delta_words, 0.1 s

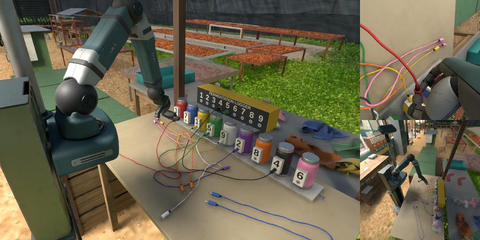R -9 528 1024, 76 64 10, -46 43 77, 0, tips 20 34 106, 18 59 107, 6 40 64. Base. Camera 1540, 0 46 89, 100 0 0

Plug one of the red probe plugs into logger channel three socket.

R right 50 up 36 near 7 tipnear 7 ccw 3 tipright 2 close 1t501520487i505481486m500500500
